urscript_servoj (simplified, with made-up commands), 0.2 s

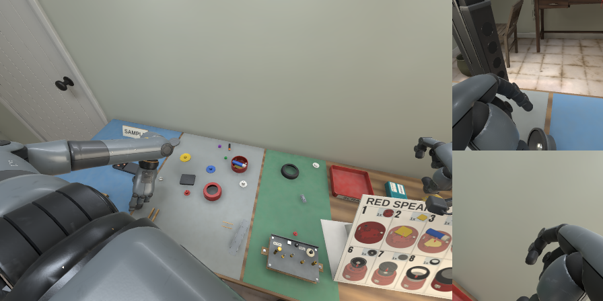R joints 31 77 -41 132 17 -48 59, 591 -180 1164, 49 0 -87, 82 34 46, 26, tips 17 17 108, 27 75 109, 6 44 74, -13 40 67. L joints -21 79 -13 108 90 -100 -107, 193 507 889, -34 36 -87, 64 76 6, 45, tips 17 -4 124, 27 -88 125, 6 -44 75, -13 -40 67. Torso joints 762. Base. Camera 115 45 1516, 55 38 -74, 57 -82 0
right: servoj([0.5326, 1.3469, -0.7144, 2.2981, 0.2963, -0.8410, 1.0349])
right: rq_move(187)
right: set_thumb([0.017, 0.017, 0.108])
right: set_index([0.027, 0.075, 0.109])
right: set_middle([0.006, 0.044, 0.074])
right: set_ring([-0.013, 0.040, 0.067])
left: servoj([-0.3674, 1.3800, -0.2266, 1.8823, 1.5644, -1.7472, -1.8593])
left: rq_move(136)
left: set_thumb([0.017, -0.004, 0.124])
left: set_index([0.027, -0.088, 0.125])
left: set_middle([0.006, -0.044, 0.075])
left: set_ring([-0.013, -0.040, 0.067])
set_torso([0.762])
set_base([0.000, 0.000, 0.0000])

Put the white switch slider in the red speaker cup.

right: rq_move(185)
right: set_index([0.026, 0.075, 0.109])
right: set_middle([0.006, 0.044, 0.075])
right: set_ring([-0.013, 0.040, 0.066])
left: servoj([-0.3652, 1.3770, -0.2291, 1.8789, 1.5624, -1.7468, -1.8603])
left: rq_move(135)
left: set_thumb([0.017, -0.005, 0.124])
left: set_index([0.028, -0.088, 0.125])
left: set_middle([0.006, -0.044, 0.074])
set_base([0.000, 0.000, 0.0004])
